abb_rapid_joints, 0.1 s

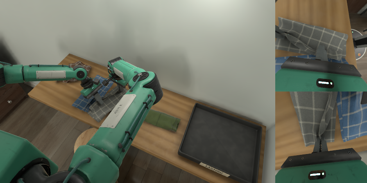R joints 80 10 -118 56 -85 59 65, 710 -85 25, 4 -2 -100, 29 96 -1, 3. L joints 60 21 -88 73 98 -56 -71, 588 -9 22, -17 -53 -83, -93 35 -3, 0. Torso joints 798. Base. Camera 85 -393 927, 57 18 -80, 31 -95 0
T_ROB_R: MoveAbsJ [79.8,9.6,-117.7,55.7,-84.8,59.4,65.0], vmax, fine, tool0;
T_ROB_R: g_MoveTo 3.2;
T_ROB_L: MoveAbsJ [60.3,21.4,-88.2,73.0,97.6,-56.3,-70.8], vmax, fine, tool0;
T_ROB_L: g_MoveTo 0.0;
Set_torso [798.1];
Set_base [0.0,0.0,0.0];

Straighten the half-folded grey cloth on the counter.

T_ROB_R: MoveAbsJ [79.7,9.5,-117.6,55.4,-84.7,59.5,64.8], vmax, fine, tool0;
T_ROB_R: g_MoveTo 9.2;
Set_base [0.0,0.1,0.0];
